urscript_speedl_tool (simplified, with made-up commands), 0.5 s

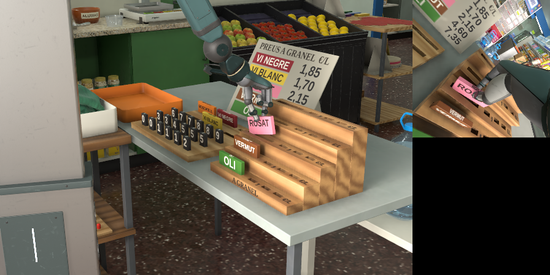R 145 463 1525, 13 99 -10, 87 -6 48, 2, tips 15 34 124, 16 56 126, 7 45 64. Base. Camera 1398, 0 33 95, 100 1 0

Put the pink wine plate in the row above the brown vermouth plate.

speedl(in_tool([0.009, -0.001, 0.019, 0.02, 0.01, 0.00]), a=5)
rq_move(255)
set_thumb([0.000, 0.000, 0.000])
set_index([0.000, 0.000, 0.000])
set_middle([0.000, 0.000, 0.000])
set_base([0.000, 0.000, 0.000])
